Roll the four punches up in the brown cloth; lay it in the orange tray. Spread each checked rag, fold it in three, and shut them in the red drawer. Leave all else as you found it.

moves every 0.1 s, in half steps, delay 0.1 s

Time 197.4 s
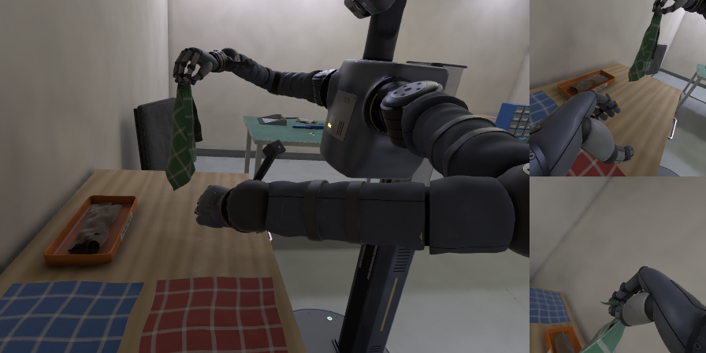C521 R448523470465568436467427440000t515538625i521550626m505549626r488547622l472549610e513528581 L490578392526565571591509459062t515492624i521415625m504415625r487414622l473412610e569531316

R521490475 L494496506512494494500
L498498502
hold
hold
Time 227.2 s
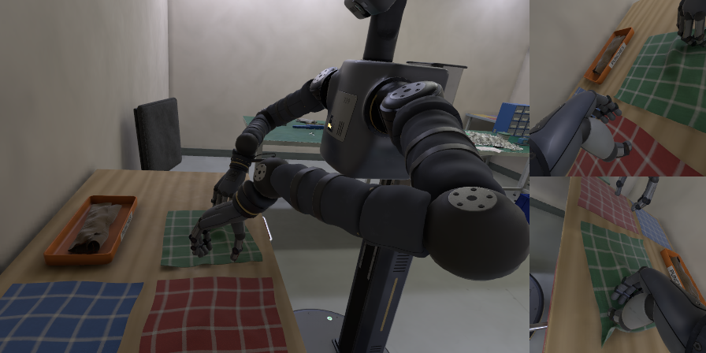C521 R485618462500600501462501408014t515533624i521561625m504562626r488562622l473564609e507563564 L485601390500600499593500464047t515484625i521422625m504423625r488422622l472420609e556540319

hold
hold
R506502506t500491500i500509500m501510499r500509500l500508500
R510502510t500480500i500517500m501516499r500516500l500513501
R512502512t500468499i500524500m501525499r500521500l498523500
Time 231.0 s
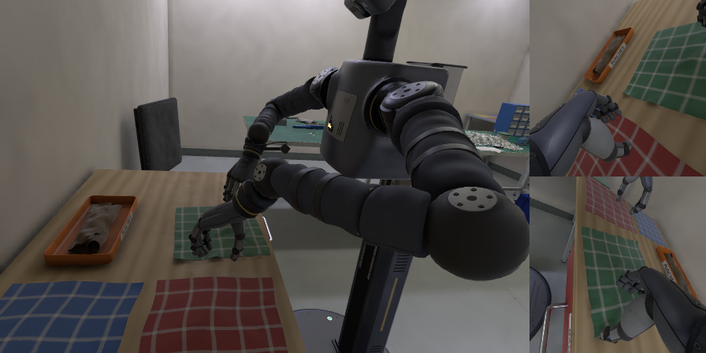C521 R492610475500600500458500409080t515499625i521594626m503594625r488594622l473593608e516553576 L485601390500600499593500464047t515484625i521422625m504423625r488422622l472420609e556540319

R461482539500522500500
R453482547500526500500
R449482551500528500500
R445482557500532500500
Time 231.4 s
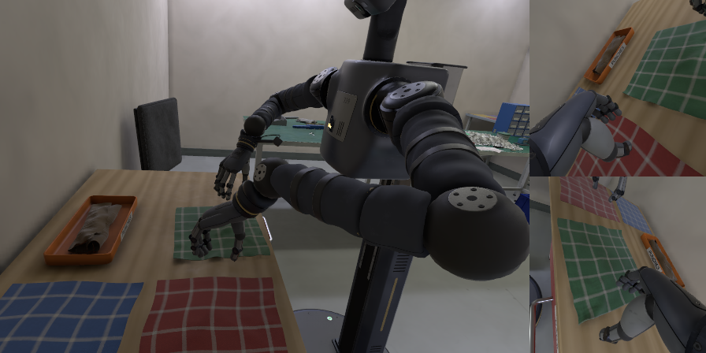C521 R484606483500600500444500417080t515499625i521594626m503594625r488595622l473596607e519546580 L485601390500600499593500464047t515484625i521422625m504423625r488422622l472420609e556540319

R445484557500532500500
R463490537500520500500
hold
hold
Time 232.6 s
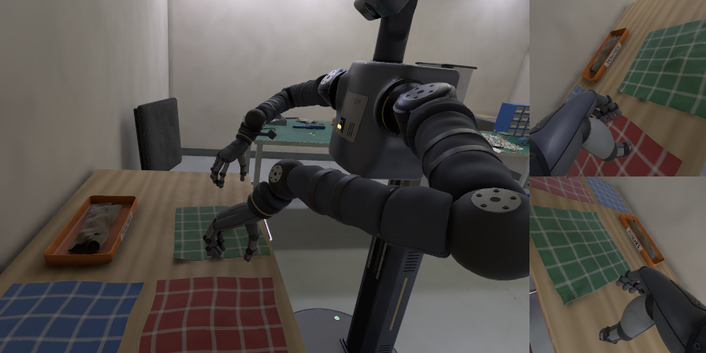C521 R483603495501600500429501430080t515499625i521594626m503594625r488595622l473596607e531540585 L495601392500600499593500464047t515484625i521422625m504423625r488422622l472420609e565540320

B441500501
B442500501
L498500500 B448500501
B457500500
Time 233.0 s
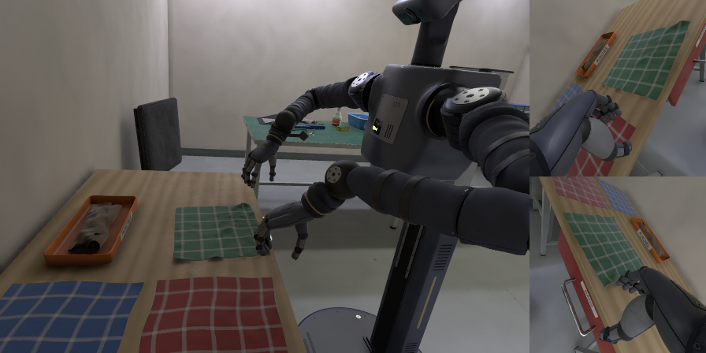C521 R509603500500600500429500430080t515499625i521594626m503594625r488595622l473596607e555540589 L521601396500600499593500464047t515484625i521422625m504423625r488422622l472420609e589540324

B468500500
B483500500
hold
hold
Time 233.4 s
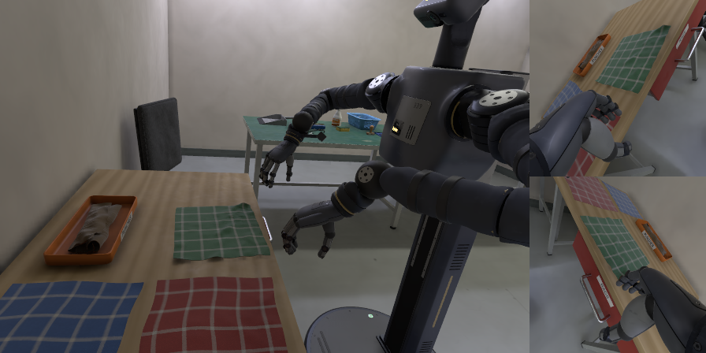C521 R521602502500600500429500430080t515499625i521594626m503594625r488595622l473596607e569540591 L533600398499600499593500464047t515484625i521422625m504423625r488422622l472420609e604540327

hold
hold
hold
hold
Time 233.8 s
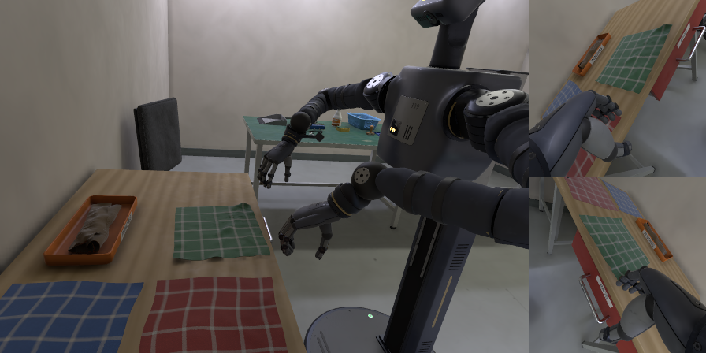C521 R520603501500600500429500430080t515499625i521594626m503594625r488595622l473596607e569540591 L531601398500600499593500464047t515484625i521422625m504423625r488422622l472420609e603540327

hold
hold
hold
hold
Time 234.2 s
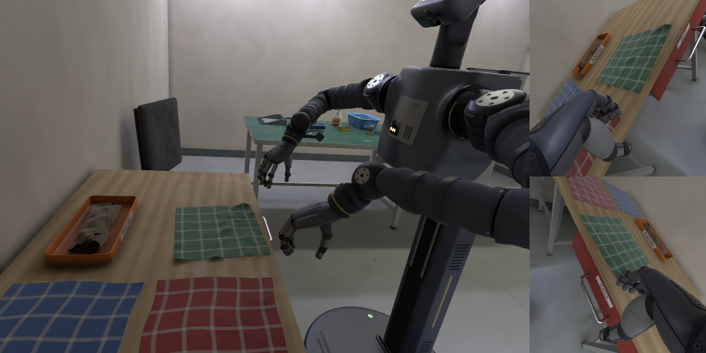C521 R520603501500600500429500430080t515499625i521594626m503594625r488595622l473596607e569540591 L531601398500600499593500464047t515484625i521422625m504423625r488422622l472420609e603540327

R458500481500508500500t500504500i500497500m501495500r500495500l500496502 L467500523500490500500t500508500i500492500m500492500r500492500l500492500
R417502464500514500500 L431502544500480500500t500509500i500491500m500490500r500490500l500491500
R401504455500516500500t500504500m500495500 L415506550500478500500i500492500
R405504457500518500500t500504500i500497500m500497500r500497500l500497501 L419508546500480500500
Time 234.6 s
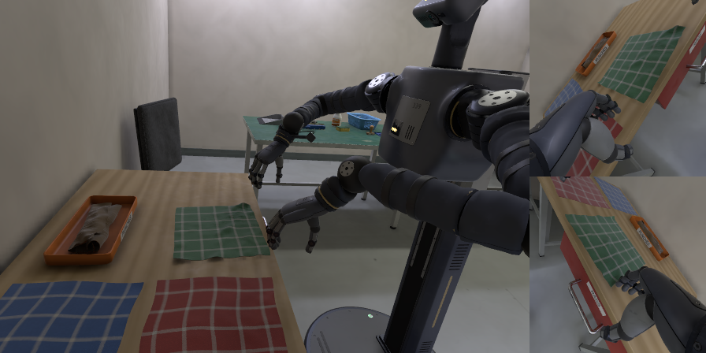C521 R509603496500600500424500435074t515502625i521592626m504590625r488590622l473592608e563546586 L522601404500600499596500473061t515491625i521415625m504415625r488414622l472411609e594545330

R415502460500518502500t500504500 L429506542502480500500
R423502460500516502500i500497500 L433504536500480502500
R427504462500514502500t500501500i500501500m500499500 L433506530500482502500e439516546
R429506464500514502500t500506500i500498500m500498500e455516445 L431510524500484500500
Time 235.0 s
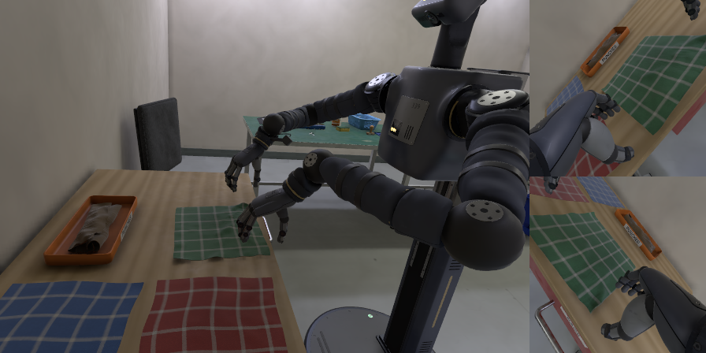C521 R490604487501600500417500445067t515506625i521589626m504588625r488588622l473590609e550556573 L506603413500600500599500488065t515493625i521413625m504413625r488412622l472411609e577552341

R435506464500514502500t500501500i500501500m500499500 L434512516500484500500
R441506462500516502500t500506500i500497500m500498500 L438510510500484502500
R443512462500516500500t500497500i500499500m500501500 L438512508500484502500
R443514462500516500500 L434514506500484502500
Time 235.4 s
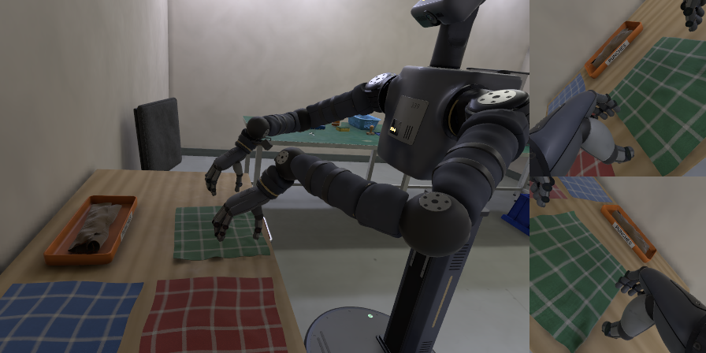C521 R476606479500600500411500455062t515510625i521588626m504586625r488588622l473590609e541559561 L491605416500600500600500500065t515493625i521413625m504413625r488412622l472411609e567555351

R447518463500514502500 L436518504500486500500
R453518467500512502500 L442520502500488500500
R463518473500510502500 L454520501500490502500
R473518479500508502500 L466518501500492502500
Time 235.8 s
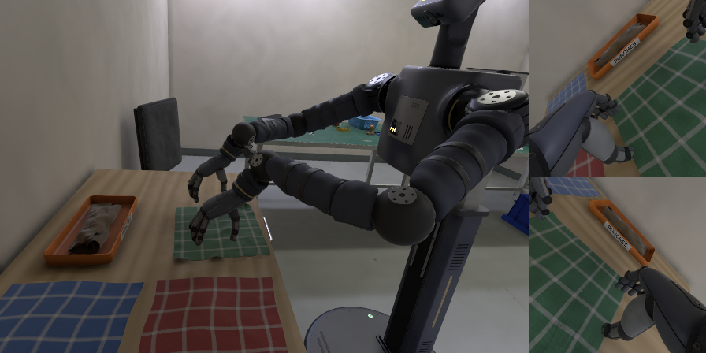C521 R465609472500600500407500464066t515506625i521587626m504587625r488588622l473590609e535562548 L478609417501600500599499510065t515493625i521413625m504413625r488412622l472411609e560557360

R482522488 L478522501
R490524494 L488524500e494504510
R494524498 L494522500e498504506
R496520498 L496518500500500502500e500504504
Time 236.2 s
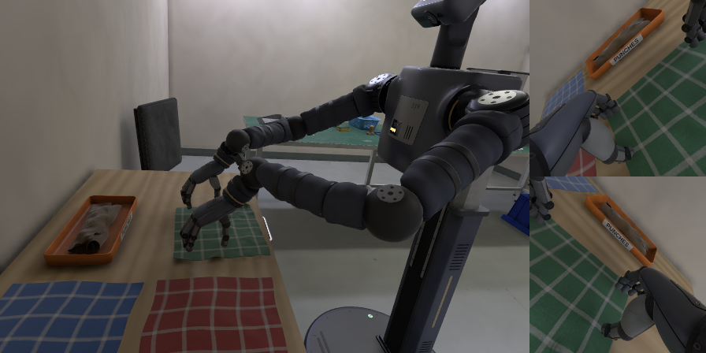C521 R461614469500600500406500466066t515506625i521587626m504587625r488588622l473590609e533564542 L473614417500600500599500513065t515493625i521413625m504413625r488412622l472411609e557558365

R500514500 L500516500
R502512500 L500512500
R500506500 L500508500
R500504500 L500506500
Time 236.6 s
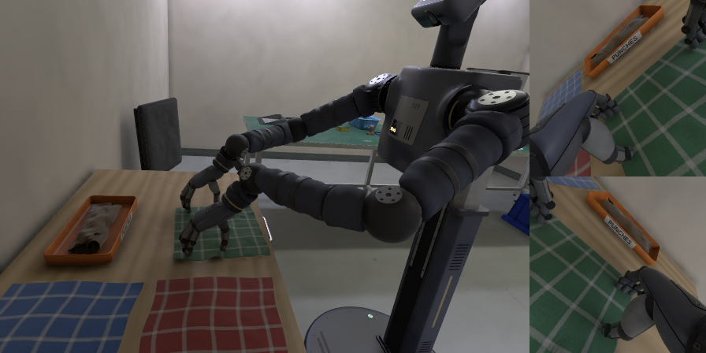C521 R461618469500600500406500466066t515506625i521587626m504587625r488588622l473590609e534565541 L473618417499600500599500513065t515493625i521413625m504413625r488412622l472411609e557559365

R500502500
hold
hold
Rt500504500i500497500m500495500r500495500l500494500 Lt500496500i500505500m500505500r500504500l501503500
hold
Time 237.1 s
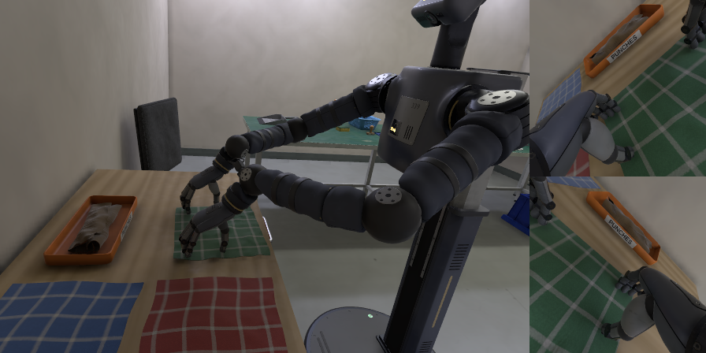C521 R461618469500600500406500466066t515506625i521587626m504587625r488588622l473590609e534566541 L473618417499600500599501513065t515493625i521413625m504413625r488412622l472411609e557560366

Rt500504500m500495500r500495500l500495500 Lt500496500i500505500m500505500r500504500l500503500
Rt500504500i500497500m500495500r500495500l500495500 Lt500496500i500505500m500505500r500505500l500504500
Rt500504500i500496500m500495500r500495500l500494500 Lt500496500i500505500m500505500r500505500
Rt500504500m500495500r500495500 Lt500496500i500505500m500505500r500505500l500504500
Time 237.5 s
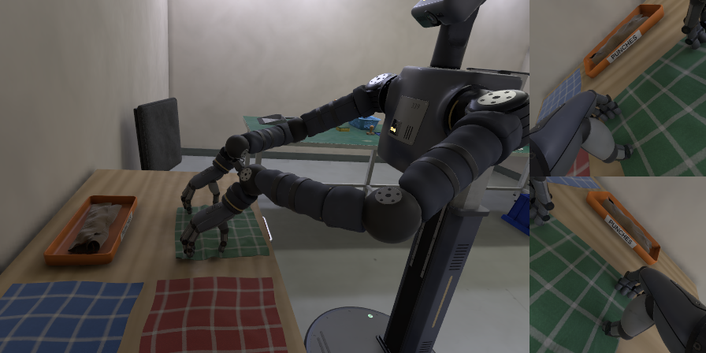C521 R461618469500600500406500466056t515511625i521584626m504581625r488581622l473582609e534566541 L473618417499600500599501513054t515489625i521420625m504419625r488418622l473416610e557560366

Rt500504500i500496500m500495500r500495500l500495500 Lt500496500i500505500m500505500r500505500l500503500
Rt500504500i500495500m500495500r500495500l500494500 Lt500496500i500505500m500505500r500505500l500503500
Rt500504500i500495500m500495500r500495500 Lt500496500i500505500m500505500r500505500l500503500
Rt500504500i500495500m500495500r500495500l500495500 Lt500496500i500505500m500505500r500506500l500503500
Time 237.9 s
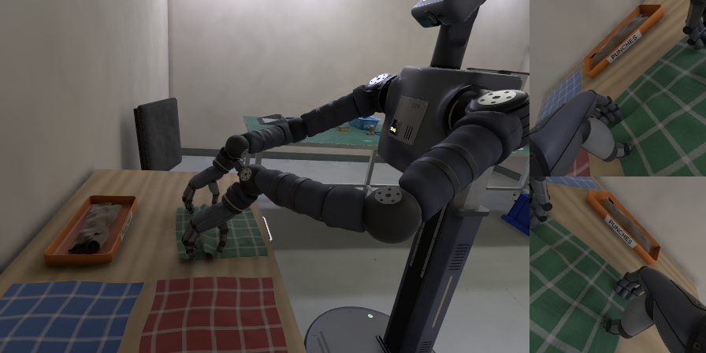C521 R461618469500600500406500466046t515515625i521578626m504574625r488575622l473574609e534566541 L473618417499600500599501513044t515485625i521426625m504425625r488424622l473420610e557560366

Rt500505500i500494500m500495500r500495500l500495500 Lt500495500i500505500m500505500r500506500l500503500
Rt500505500i500494500m500495500r500495500l500495500 Lt500495500i500505500m500505500r500506500l500503500
Rt500505500i500493500m500495500r500495500l500495500 Lt500495500i500505500m500505500r500506500l500504500
Rt500505500i500493500m500495500r500495500l500495500 Lt500494500i500505500m500505500r500506500
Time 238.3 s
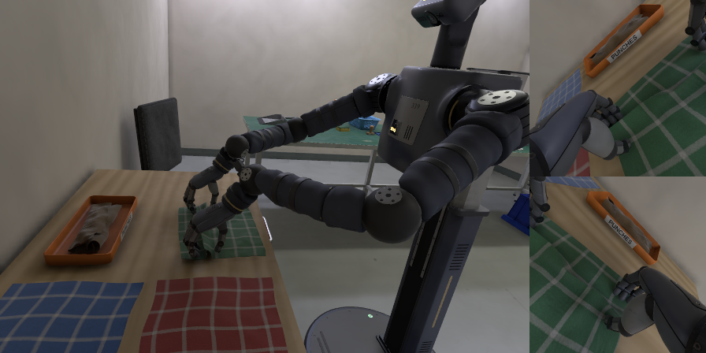C521 R461618469500600500406500466036t515520625i521572626m504569625r488570622l473569609e534566541 L473618417499600500599501513034t515480625i521431625m504431625r488430622l473424610e557560366

Rt500506500i500493500m500495500r500495500l500496500 Lt500494500i500505500m500505500r500506500l500504500
Rt500506500i500493500m500495500r500495500l500496500 Lt500494500i500505500m500505500r500506500l500504500
Rt500506500i500493500m500495500r500495500l500496500 Lt500494500i500505500m500506500r500506500l500504500
Rt500506500i500493500m500495500r500495500l500496500 Lt500494500i500505500m500506500r500506500l500505500
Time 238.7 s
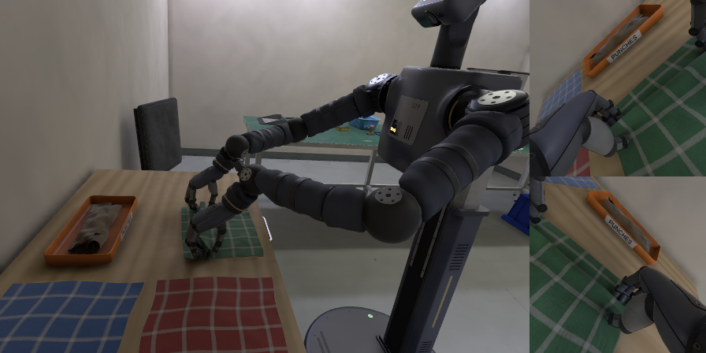C521 R461618469500600500406500466023t515525625i521564626m504563625r488563622l473564609e534566541 L473618417499600500599501513022t515474625i521437626m504437626r488438622l473428610e557560366

Rt500506499i500493499m500495500r500495500l500496500 Lt500494500i500506500m500506500r500506499l500505500
Rt500506499i500492499m500495500r500494500l500496500 Lt500494500i500506500m500506500r500506499l500506500
Rt500506500i500493500m500495500r500494500l500496500 Lt500494500i500506500m500506500r500506500l500506500
Ri500495500m500495500r500494500l500496500 Lt500493500i500506500m500506500l500506500
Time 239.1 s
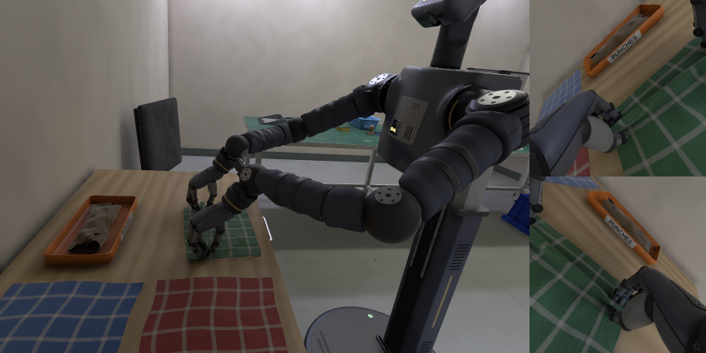C521 R461618469500600500406500466008t516533624i521554626m504556625r488556622l473558609e534566541 L473618417499600500599501513007t515467625i521445626m504445626r488446621l472435610e557560366

Rt499505500i500493499m500495500r500494500l500495500 Lt500493499i500506499m500506499r500505500l500506500
Rt499506500m500494500r500494500l500495500 Lt500493499i500506498m500506499r500505500l500506500
Rt499507500i500496499m500494500l500495500 Lt500491499m500505499l500506500
Rt500504499i500498499m500499499l500496500 Lt500493498m500502499l500509500
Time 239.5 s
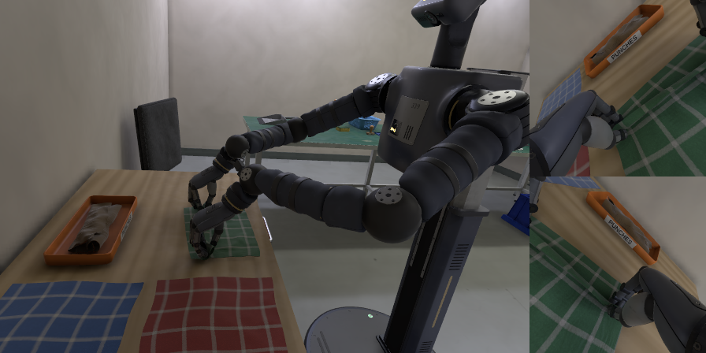C521 R461618469500600500406500466001t515535625i521550626m504552626r488550622l473553609e534566541 L473618417499600500599501513000t515464625i521449626m504449626r488451622l472442610e557560366

Rt500511497i499493498m500496498l500497500 Lt501486496i499507498m501504498
Rt501517494i499490496m500494497 Lt501481493i498510496m501506497
Rt501521493i499489496m500493497 Lt501481493i498511496
hold
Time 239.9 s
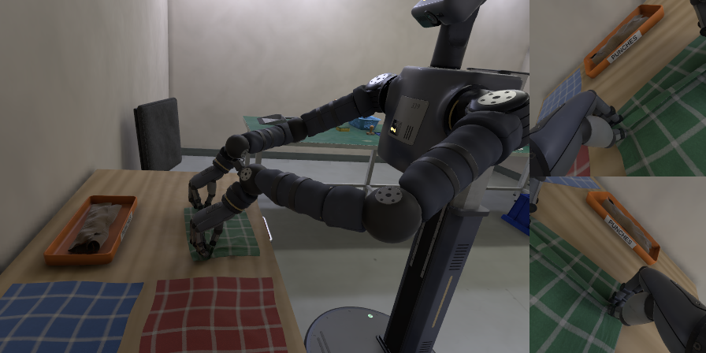C521 R461618469500600500406500466000t516536626i522550626m504550626r488547622l473549609e534566541 L473618417499600500599501513000t515463626i521449626m504450626r488453622l472451610e557559366

hold
hold
hold
R502490500500500502500 L502490500
R504478502498500504500e500490514 L506478500500500504500
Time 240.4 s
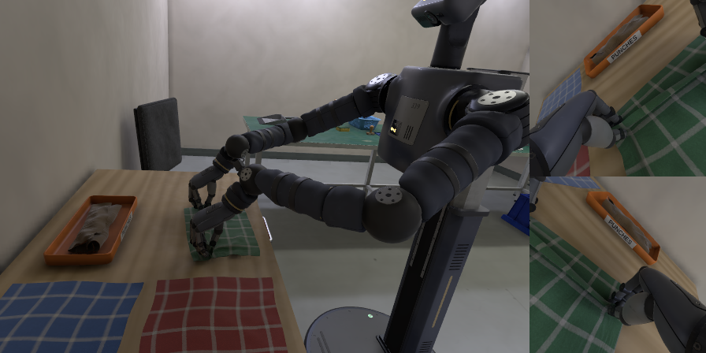C521 R461618469500600500406500466000t516536626i523550626m503550626r488547622l473549609e534566541 L473618417499600500599501513000t515463625i520449626m504450626r488453622l472451610e557560366

R508472502498500506500 L508470500498500508500
R514472502498500508500 L512472502498500508500
R516476504496500510500 L516476504500500510500
R518478504496500512500 L520478505500500512500
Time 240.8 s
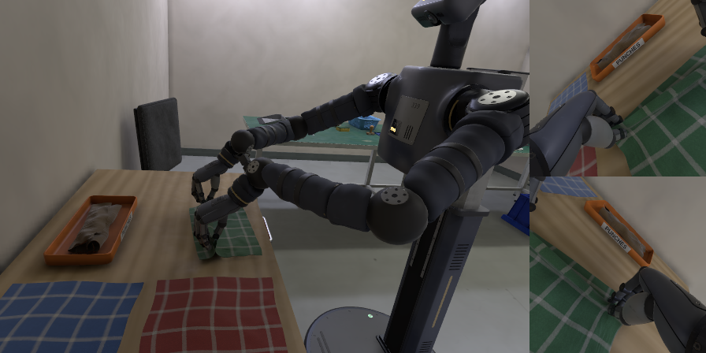C521 R462613469495600499406495466000t516536626i523550626m503550626r488547622l473549609e535564544 L475613417495600499599505513000t515463625i520449626m504450626r488453622l472451610e558558363

R524478507496500514500 L524478507498500514500
R530480507494500516500 L528480507498500516500
R532486509494500516500 L534486507498500518500
R534492509494500516500 L534490509498500518500
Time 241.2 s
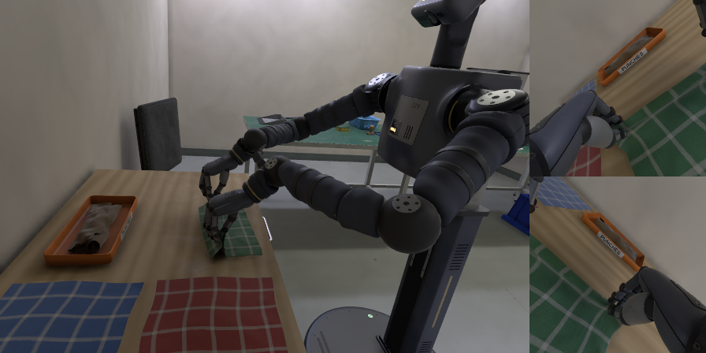C521 R468608471483598494407482467000t516536626i523550626m503550626r488547622l473549609e539566551 L480607419483598498598517513000t515463625i520449626m504450626r488453622l472451610e562560359

R534496509494500518500 L536496507498500518500
R536498509493500520500 L536498507497500520500e522516487
R536498509493500520500e535514529 L536502507497500522500e522516489
R536500509493500520500e537514527 L536502509497500522500
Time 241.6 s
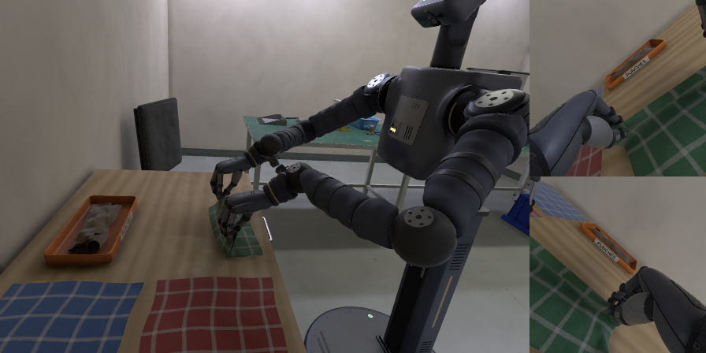C521 R474606472472595490410470468000t516536626i523550626m503550626r488547622l473549609e546570558 L486606420470595496595530512000t515463625i520449626m504450626r488453622l472451610e567563356

R536508509493500522500e543520525 L536506509497500522500
R536514509491500522500 L536512507497500522500
R530516509491500522500 L532516507497500522500
R526516507493500520500 L526518507497500522500
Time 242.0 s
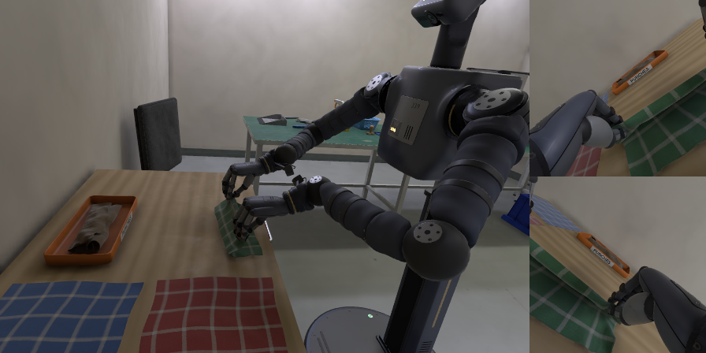C521 R482608474455588484417452471000t516536626i523550626m503550626r488547622l473549609e555574563 L495608422453588494587548511000t515462625i520449626m504450626r488453622l472451610e573568354

R522518505494500516500 L522518505498500518500
R518518504496500514500 L518518504498500514500
R514520504496500514500 L514520502498500512500
R510520502496500512500 L512522502498500512500
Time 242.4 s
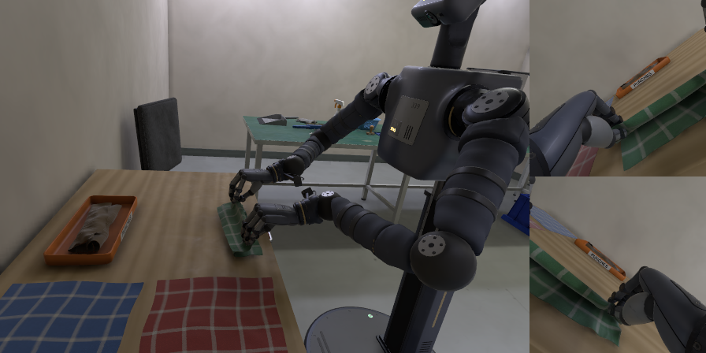C521 R486611475445581480424441473000t516536626i523550626m503550626r488547622l473549609e564579565 L499611423442581493580559510000t515462625i520449626m504450626r488453622l472451610e578573355

R508522502498500510500 L508522502498500510500
R506522500498500508500 L506520502500500508500e504510508
R502514500 L502512502e500504504
L500504500e498500502
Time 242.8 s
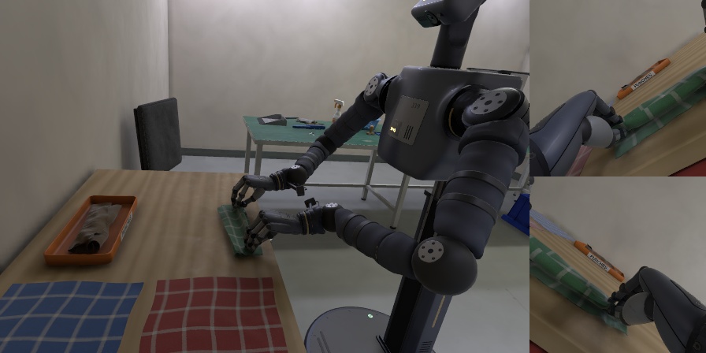C521 R488616475439577479428436474000t516536626i523550626m503550626r488547622l473549609e570583564 L500616423436577492576564510000t515462625i520449626m504450626r488453622l472451610e580576357

R500500500
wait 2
R496498500t501518493i497490496m501495497l500501500 L496498500i500510496r500499500l500499500
R492496498t500510496i498498499m501502499r499506500l499506501 L492496498t501491497i500502499m500498499r499493500l499495500
R492494498t500497498i499510501m501511500r499517502l498515501 L492496498t500504498i500490500m500489500r500487501l498483501
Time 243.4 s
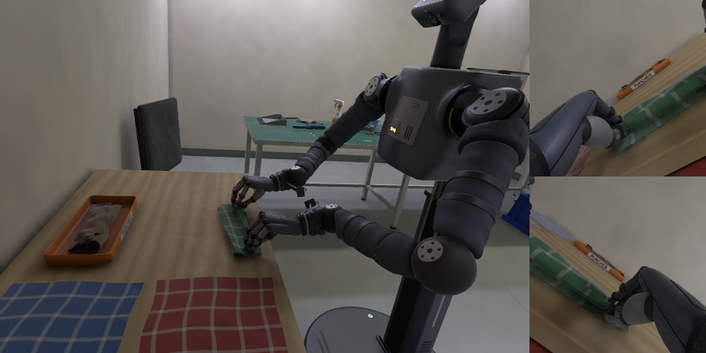C521 R487616475439576479428436474000t516536626i523550626m503549626r488547622l473549609e570583564 L500616423436577492576564510000t515462625i521449626m504450626r488453622l472451610e580576357

R494496498t500491499i500517501m500516500r500518500l499516500 L494496498t500512499i499490499m500485499r499478502l499482501
R496496498t500488500i499517500m500515500l500514500 L496496500t500514500i500484500m500485500r500485500l501488500
R498496498i499511499r501507498l501508499 L496496500t500510501i500489500r500493499l501495499
R498496500t500496500i499504499 L498496500t500503500i500494500m500496500r501498498l502497499
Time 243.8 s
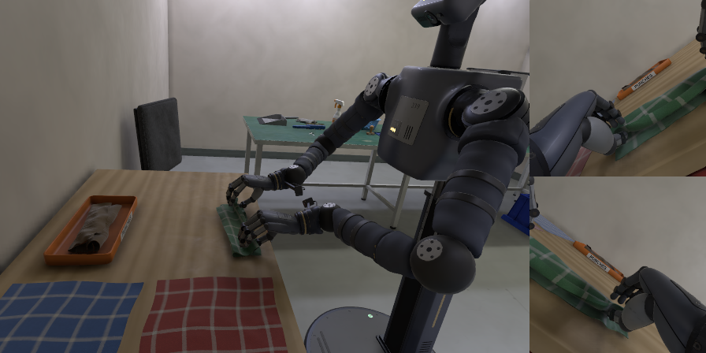C521 R486615475439576479428436474019t515530624i522564626m504564625r487565622l472565610e569583563 L498615423436577492576564510018t515471624i521438625m504436625r487434623l471434610e579576357

Rm500501500r500502500 L498496500l501497499
R500498500i500499500l500501500
L502498500
R504498502 L506498500
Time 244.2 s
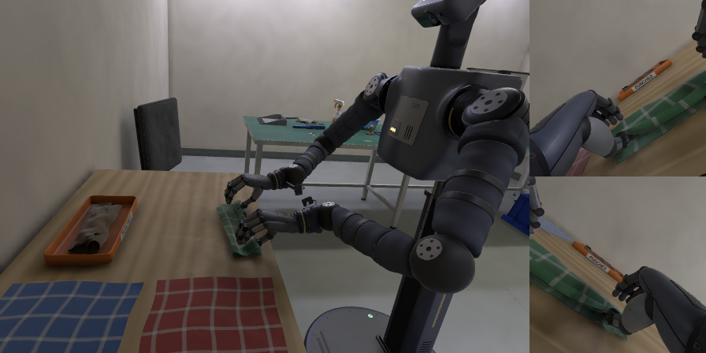C521 R486614475439576479428436474027t515526624i521568625m504568625r488568622l472569609e569583563 L498614423436577492576564510026t515473624i521432625m504432625r488432621l473431609e579576357

R510498504 L510498500
R518498506 L518500502
R522498507e508494514 L524500503
R526498509e510492514 L526498503
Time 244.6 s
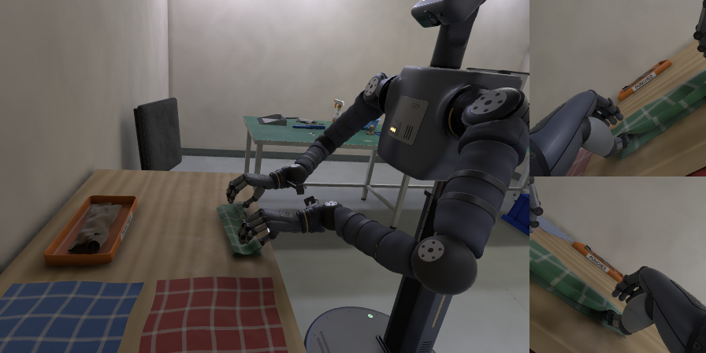C521 R488614476439577479428436474027t515526624i521567625m504568625r488568622l472570609e570582565 L500614423436577492576564510026t515473624i521432625m504432625r488432621l473430609e580576356

R526498511e514494514 L528498505
R526500511e516494514 L528498503
R524496511 L526496503
R524492509 L526494501
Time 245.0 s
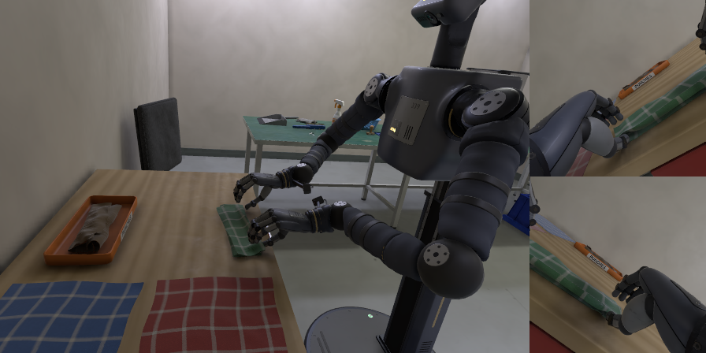C521 R493614478439576479428436474027t515526624i521567625m504568625r488568622l472570609e573581568 L506613424436577492576564510026t515473624i521432625m504432625r488432621l473430609e583577355

R524490509 L526492501
R524488513 L526488501
R522488511 L524486501e502498494
R514492506 L516492500e498496496
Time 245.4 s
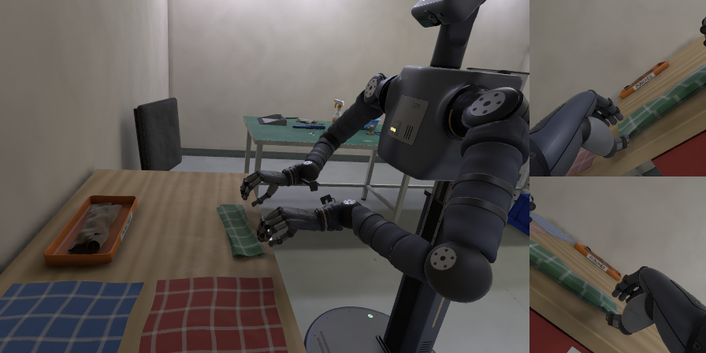C521 R498611480439576479428436474027t515526624i521567625m504568625r488568622l472570609e576579571 L512612424436577492576564510026t515473624i521432625m504432625r488432621l473430609e585577354

Le500498500
hold
hold
R536504515498506504500t500496500i500505500m500504500r500505500l500505500
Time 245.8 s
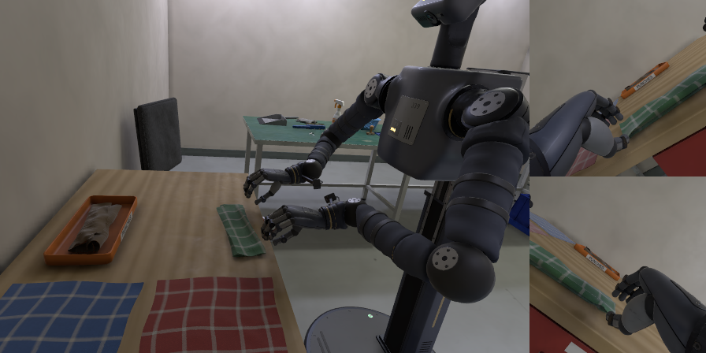C521 R500610481439576479428436474027t515526624i521567625m504568625r488568622l472570609e577578573 L514611424436577492576564510026t515473624i521432625m504432625r488432621l473430609e585577353

R567508528496510510500t500492500i500509500m500508500r500509500l500509500e553500519
R577512532496512512500m500508500e557498520
R567516530498512512500i500505500
R553520523498510514500
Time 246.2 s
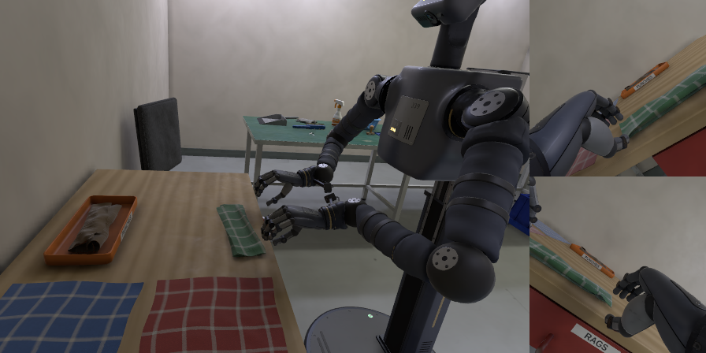C521 R509611485435573480430432479037t515521624i521573625m504573625r488574622l472576609e585578576 L514611424436577492576564510026t515473624i521432625m504432625r488432621l473430609e585577353

R540526519496508514500
R530540517496508516500
R524554517498506518500
R520566515497506520500
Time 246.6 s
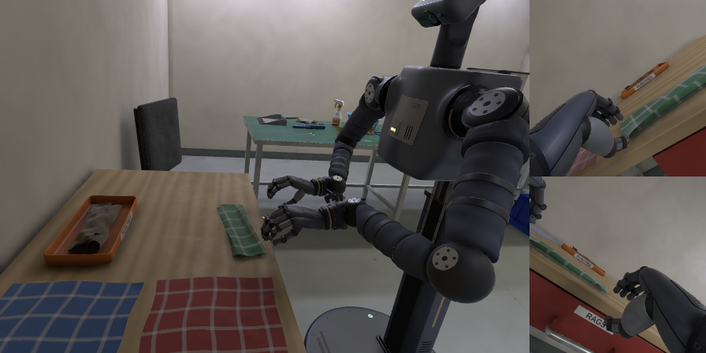C521 R520618491425564484437423487043t515518624i521576625m504577625r488577622l472579609e594580575 L514611424436577492576564510026t515473624i521432625m504432625r488432621l473430609e585577353

R516574512495506520500
R512572508496504516500
R508566506498502512500
R496554502500502506500
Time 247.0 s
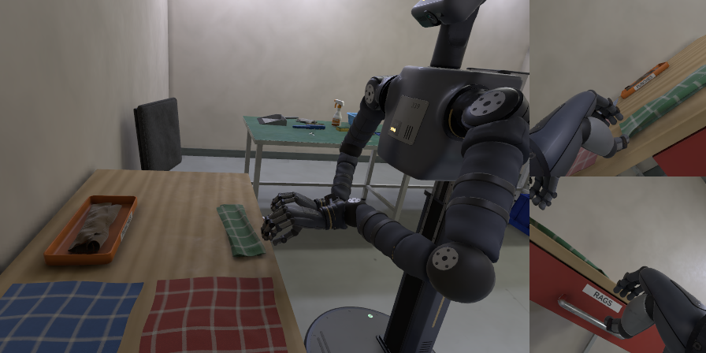C521 R524632493416552485448415491044t515518624i521576625m504577625r488577622l472579609e598587568 L514611424436577492576564510026t515473624i521432625m504432625r488432621l473430609e585577353

R482542498
R470532495
R464524495
R468520495
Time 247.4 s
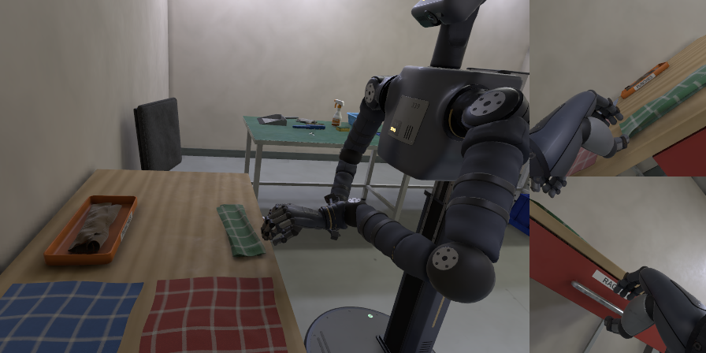C521 R520642493414550485451413492044t515518624i521576625m504577625r488577622l472579609e596591562 L514611424436577492576564510026t515473624i521432625m504432625r488432621l473430609e585577353

R472518495
R476514497
R480508495
R488504498
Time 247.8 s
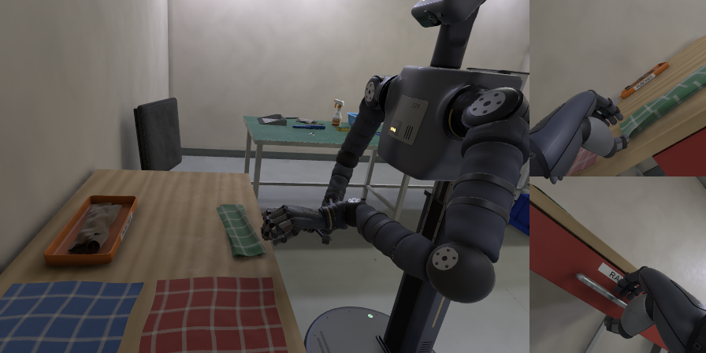C521 R514646492415550486451413492044t515518624i521576625m504577625r488577622l472579609e593593558 L514611424436577492576564510026t515473624i521432625m504432625r488432621l473430609e585577353

R496502500
hold
hold
R500498500t500504500i500496500m500495500r500495500l500496500
R500496500t500505500i500495500l500495500
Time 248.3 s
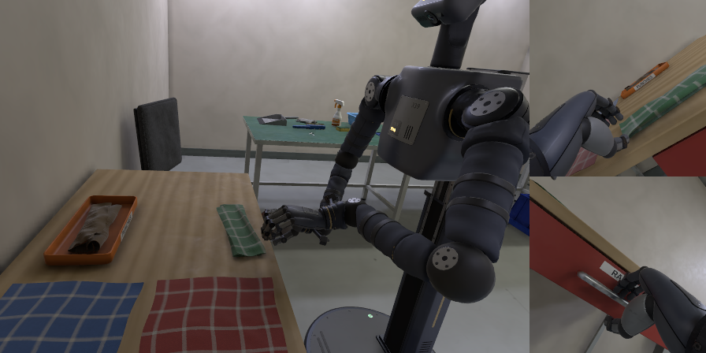C521 R512647492415550486451413492044t515518624i521576625m504577625r488577622l472579609e592594557 L514611424436577492576564510026t515473624i521432625m504432625r488432621l473430609e585577353

R502494500i500495500m500495500r500495500l500495500
R502494500t500504500i500495500m500495500r500495500l500495500
Rt499503500i500495500m500495500r500495500l500495500
R500498500t499503500i500495500m500495500r500495500l500495500
